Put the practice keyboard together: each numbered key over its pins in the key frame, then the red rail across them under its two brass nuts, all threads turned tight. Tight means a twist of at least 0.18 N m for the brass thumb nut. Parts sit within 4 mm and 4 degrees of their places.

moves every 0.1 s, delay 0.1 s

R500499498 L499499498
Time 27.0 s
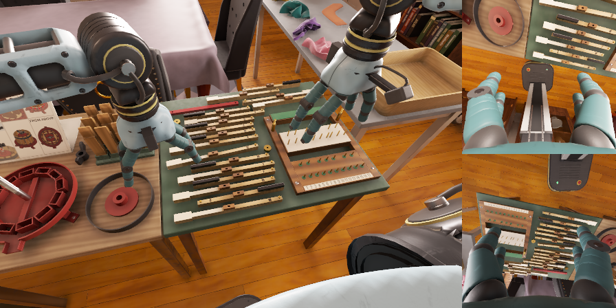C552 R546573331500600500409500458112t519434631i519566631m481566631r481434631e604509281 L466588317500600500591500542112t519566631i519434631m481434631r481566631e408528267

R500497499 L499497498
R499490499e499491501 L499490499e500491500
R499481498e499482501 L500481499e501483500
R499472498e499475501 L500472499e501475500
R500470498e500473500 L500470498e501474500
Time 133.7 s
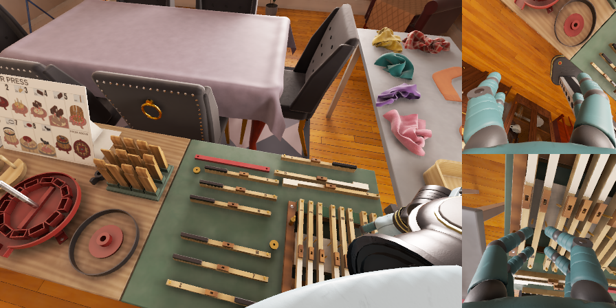C552 R596657309499600500402500482016t518484631i519516631m481516631r481484631e619538274 L378588257500600500591500542112t519566631i519434631m481434631r481566631e383552183

R484499558501457500500e496520531
R485499557501457500500e494522530
R485499557501457500500
R484500558501457499500
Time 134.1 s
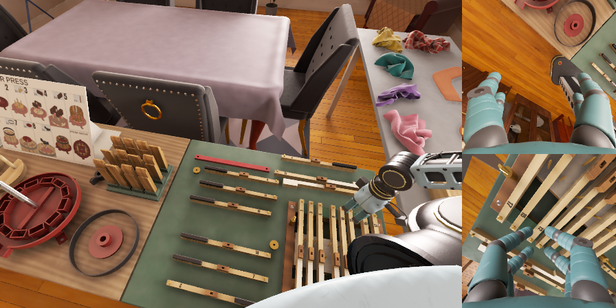C552 R591658327499600500419499442016t518484631i519516631m481517631r481484631e617546285 L378588257500600500591500542112t519566631i519434631m481434631r481566631e383552183

R484500560501458499500
R484502559501461499500
R485505556501466500500
R487511548501473500500
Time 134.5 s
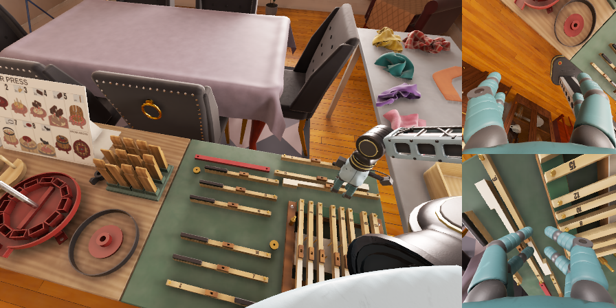C552 R585658347500600500456499410016t518484631i519516631m481517631r481484631e611554297 L378588257500600500591500542112t519566631i519434631m481434631r481566631e383552183

R490517537501480500500
R494520524501487499500
R497518512
R499513504
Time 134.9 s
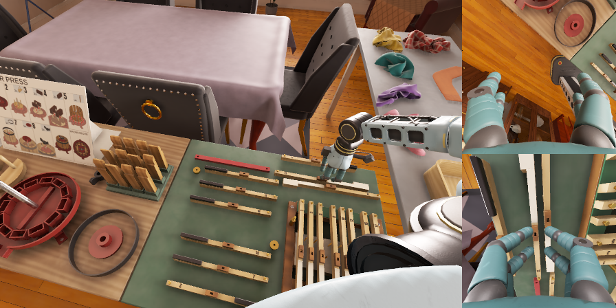C552 R582664360500600499478499402016t518484631i519516631m481517631r481484631e605562305 L378588256500600500591500542112t519566631i519434631m481434631r481566631e383552182

hold
R501502499
hold
hold
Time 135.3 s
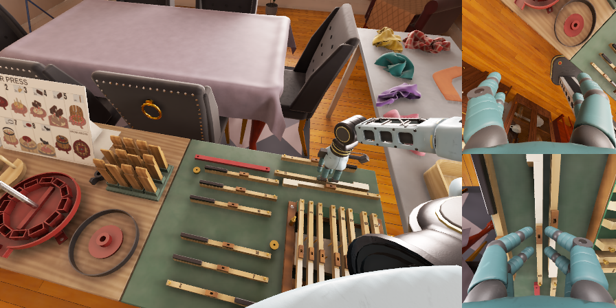C552 R582666361500600500478500402016t518484631i519516631m481517631r481484631e604563305 L378588256500600500591500542112t519566631i519434631m481434631r481566631e383552182

hold
R501500501500505500500t500488500i500512500m500512500r500488500
R501499502500510500500t500486500i500514500m500514500r500486500
R501499503501520501500r500487500
R501499503502528501500m500507500
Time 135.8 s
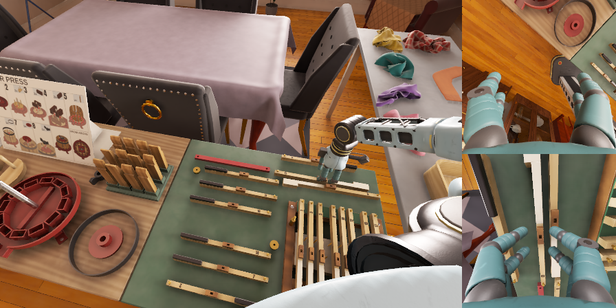C552 R582666361500600500468500405040t518472631i519528631m481528631r481473631e604563306 L378588256500600500591500542112t519566631i519434631m481434631r481566631e383552182

R502499503502537501500
R501499503502544501500e499498502
R501499503502548501500
R501499503502549501500
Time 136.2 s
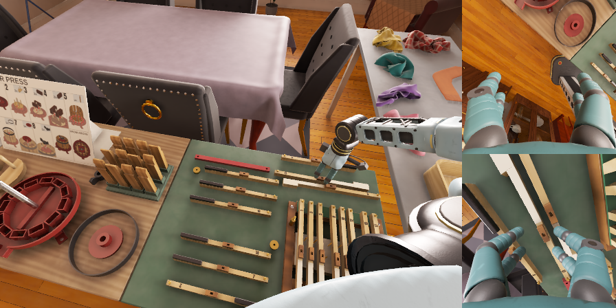C552 R582666363499600503428502431044t518470631i519530631m481530631r481470631e604562306 L378588256500600500591500542112t519566631i519434631m481434631r481566631e383552182

R501499502502549501500
R501499503502549502500
R501499503502546501500
R501499502502541501500
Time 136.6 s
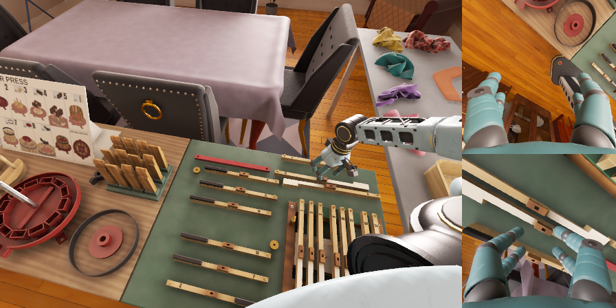C552 R583666364500600505402501482044t518470631i519530631m481530631r481470631e604562306 L378588256500600500591500542112t519566631i519434631m481434631r481566631e383552182

R501499502502533501500
R501498502502526501500
R501498501501519501500
R500498501500512500500
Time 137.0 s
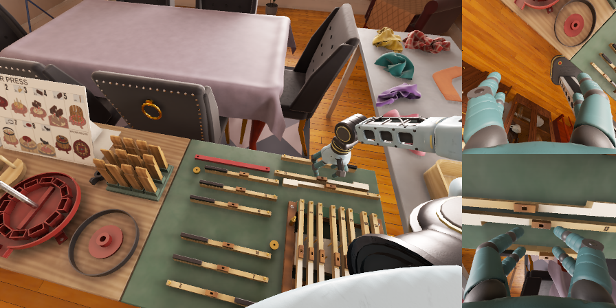C552 R583665365501600507401500517044t518470631i519530631m481530631r481470631e604563306 L378588256500600500591500542112t519566631i519434631m481434631r481566631e383552182

R500498500500506500500
hold
hold
hold
